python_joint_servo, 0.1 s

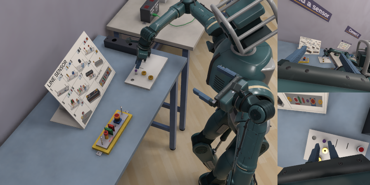R joints 84 74 -92 114 -108 71 47, 457 -345 85, 31 -2 -95, -6 -100 0, 28. L joints 50 62 40 128 -57 85 31, 238 267 531, 59 -80 -7, -78 -59 20, 110. Torso joints 437. Base. Camera 493 1111 1388, -1 -69 -72, -100 8 -6
right.servo_j([1.459, 1.286, -1.605, 1.995, -1.887, 1.238, 0.825])
right.gripper.move(0.028)
left.servo_j([0.868, 1.089, 0.702, 2.235, -0.987, 1.489, 0.536])
left.gripper.move(0.110)
torso.move(0.437)
base.move(0.000, 0.000, 0.000)

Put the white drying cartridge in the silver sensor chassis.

right.servo_j([1.445, 1.280, -1.611, 1.987, -1.899, 1.222, 0.828])
